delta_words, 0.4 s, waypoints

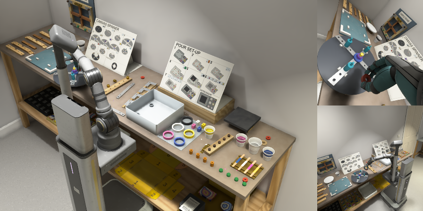R -521 1247 2012, 1 100 -1, -9 1 100, 18, tips 12 23 104, 20 53 105, 5 54 105. Base. Camera 2248, 0 61 79, 100 1 0

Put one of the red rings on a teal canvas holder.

R left 52 down 21 away 30 ccw 8 close 15t502517495i499493498m500492496 B500500500
